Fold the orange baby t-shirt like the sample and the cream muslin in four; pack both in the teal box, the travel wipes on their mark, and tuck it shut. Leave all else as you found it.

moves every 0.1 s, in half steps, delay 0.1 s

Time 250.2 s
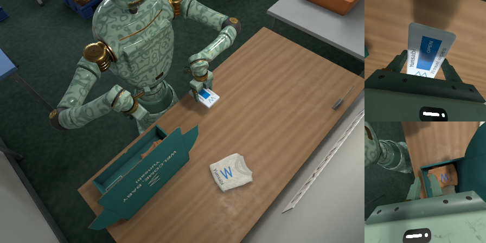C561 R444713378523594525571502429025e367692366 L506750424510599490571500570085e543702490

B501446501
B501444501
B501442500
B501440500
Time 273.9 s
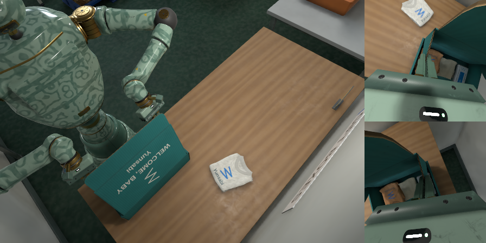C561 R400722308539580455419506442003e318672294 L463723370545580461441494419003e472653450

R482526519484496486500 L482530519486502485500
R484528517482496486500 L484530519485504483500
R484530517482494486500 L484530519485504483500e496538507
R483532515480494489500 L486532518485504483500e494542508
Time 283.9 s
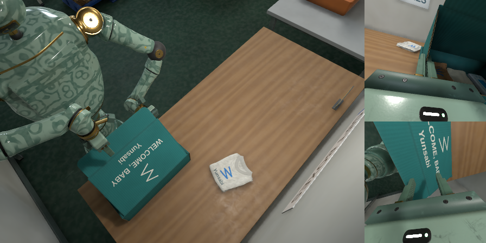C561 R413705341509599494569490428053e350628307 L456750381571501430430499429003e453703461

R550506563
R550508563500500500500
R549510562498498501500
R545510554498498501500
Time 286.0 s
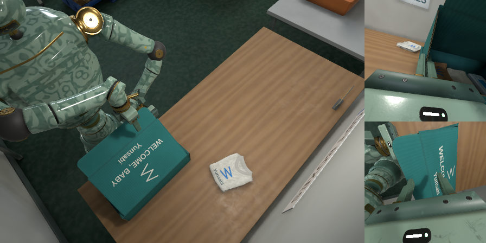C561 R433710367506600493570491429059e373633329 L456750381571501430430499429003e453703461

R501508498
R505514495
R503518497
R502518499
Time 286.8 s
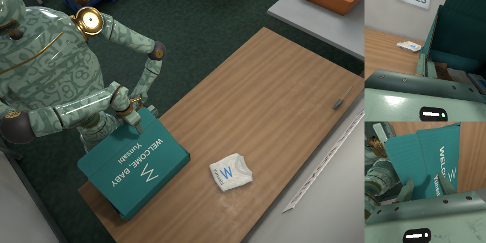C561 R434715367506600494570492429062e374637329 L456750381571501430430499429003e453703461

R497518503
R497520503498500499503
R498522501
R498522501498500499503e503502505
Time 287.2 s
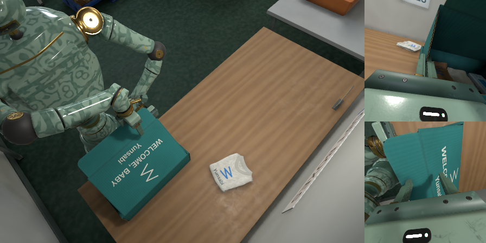C561 R433718367506600494570491429068e375639329 L456751381571501430430499429003e453703461

R499524498e503506505
R501524498497500497503
R501526498
R499526498495500497503
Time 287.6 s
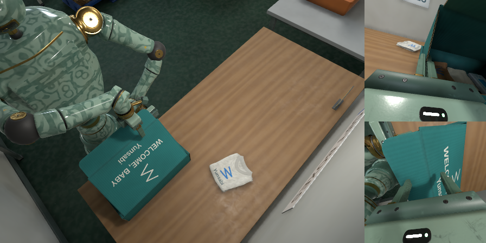C561 R433722367506600494570491429075e375640330 L456750381571502430430499429003e453703461

R501524498
R499524498497500497503
R501522498
R501522498497500497504
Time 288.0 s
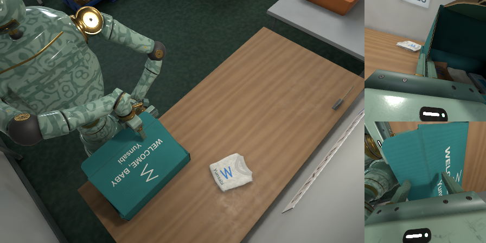C561 R433726367507600493570490429081e376643330 L456750381571501430430499429003e453703461

R505522495
R506522492
R508522492
R508520490
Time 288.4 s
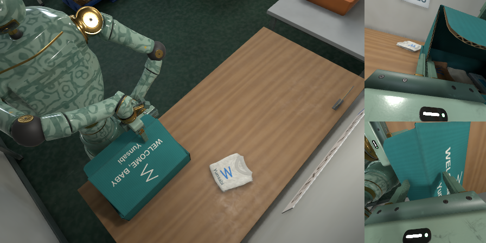C561 R434730366508599493570490430085e376645330 L456750380571502430430499429003e453703461

R508518490
R510518489495500497500
R509516487
R509514487
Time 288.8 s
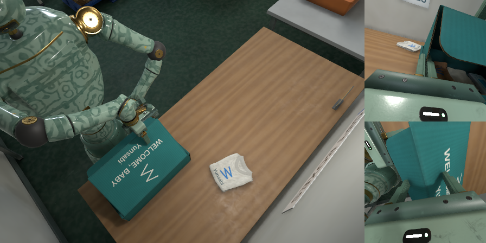C561 R436733365508599492570489430085e377648331 L456750380571501430430499429003e453703461

R509512487497502497500
R509512487
R508510490497500497500
R508508492
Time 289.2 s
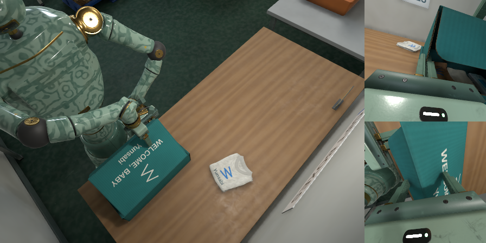C561 R438735363508599492570488429085e377650331 L456750380571501430430499429003e453703461

R506506492
R504504493
hold
hold
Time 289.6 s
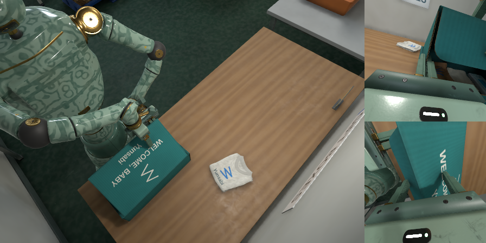C561 R438735362508599492570488430085e377651331 L456750380571501430430499429003e453703461

hold
R504504493495500497495
R506506490495500495500
R506504492497500495495
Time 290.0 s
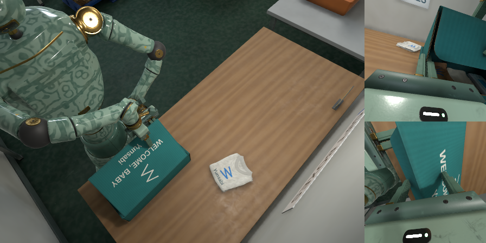C561 R439735362509599491570487430081e377651331 L456750380571501430430499429003e453703461

hold
R503502495497500497497
hold
R503502495498502499495
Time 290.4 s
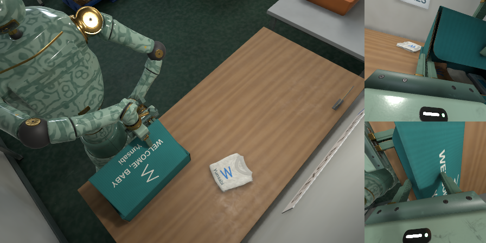C561 R439736362510599490570486430075e377651331 L456750380571501430430499429003e453703461

hold
R503500495498500499497
R503500495
hold
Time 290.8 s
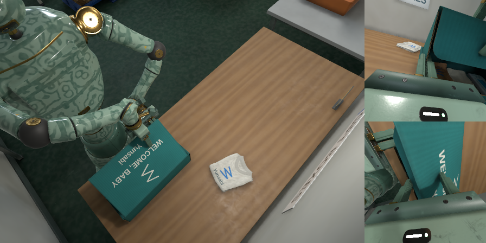C561 R439736361510599490570485430070e377651331 L456750380571501430430499429003e453703461

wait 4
L500500500500500500500
hold
hold
hold
L498500501500500500510
hold
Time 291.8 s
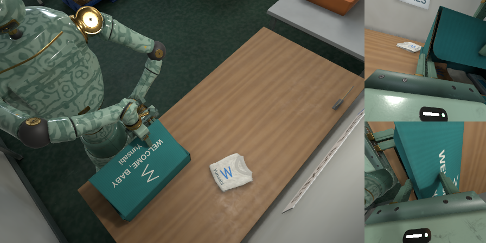C561 R439736361511599489570485430070e377651331 L456750380571501430430499429008e453703461

hold
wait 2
R500500500500500500500
hold
hold
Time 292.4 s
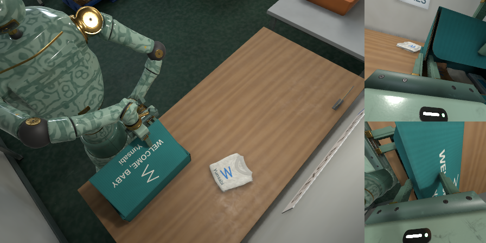C561 R439736361511599489570485430070e377651331 L456750380571501430430499429013e453703461

hold
hold
L495500505
L488500511e491508515
L482502517e488512524
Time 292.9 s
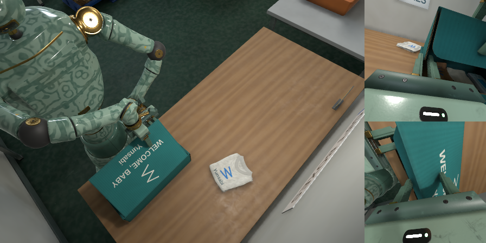C561 R439736361511599489570485430070e377651331 L455750381571501430430499429013e453703461

L479504522
L475504531
L477504537
L493502537
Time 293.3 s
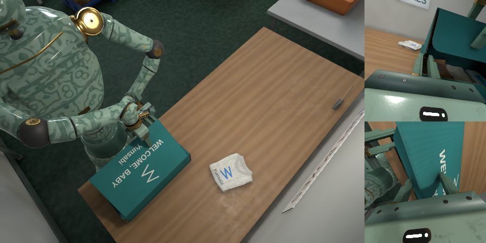C561 R439736361511599489570485430070e377651331 L450750387571501430430499429013e450705466

L514500531
L527498532
L531496533
L532494529e506480531
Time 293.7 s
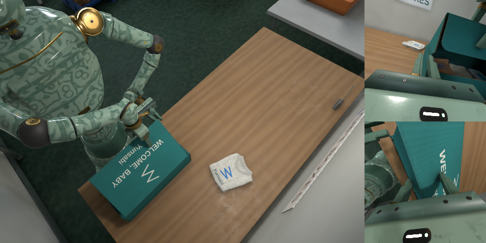C561 R439736361511599489570485430070e377651331 L453750394571501430430499429013e451703472

L530494521
L524496514
L519496508
hold
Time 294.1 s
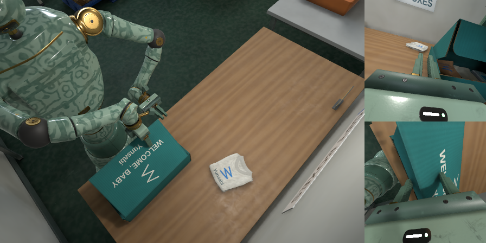C561 R439736361511599489570485430070e377651331 L459749398571501430430499429013e452699477

hold
hold
hold
R500504500498500499500
R498506501497500497500
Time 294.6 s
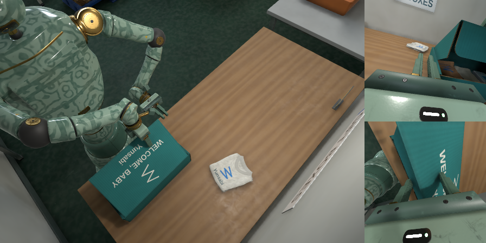C561 R439736361511599489570485430070e377651331 L460749398571501430430499429013e453698478

R497510503497500495500
R497510503495500495500
R498508501
hold
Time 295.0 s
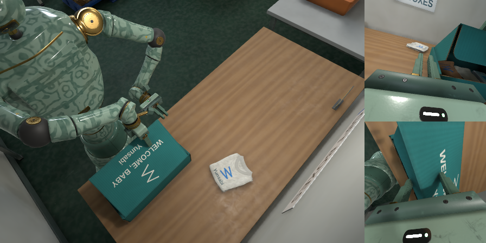C561 R439737362514598486569480430070e378651332 L460749398571501430430499429013e453698478

R499504498
R500500500
hold
hold
hold
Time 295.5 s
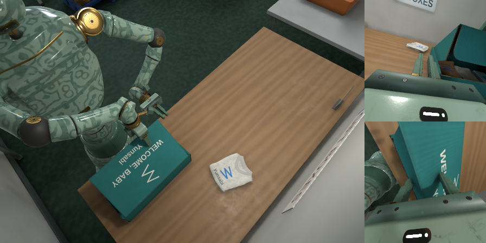C561 R438737362514598486569480430070e378650332 L460749398571501430430499429013e453698478

hold
R499500498500500500495
R501500498
hold
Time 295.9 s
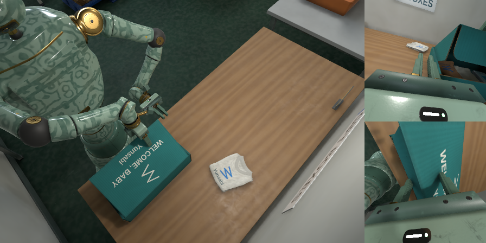C561 R438737362514598486569480430069e378650332 L460749398571501430430499429013e453698478

R499504498500500500497
R499506498498500499500
R498508501
R498508501497500497500
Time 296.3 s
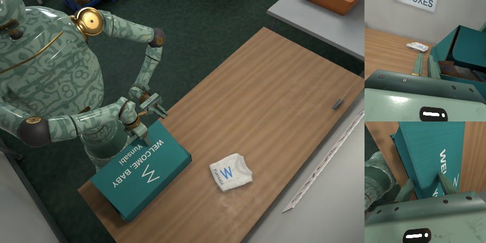C561 R439737362514598485569479430065e378650332 L460749398571501430430499429013e453698478

R496510501497500497500
R497512503495500497500e500514500
R497512503495498495500e499516498
R498510501e499512498
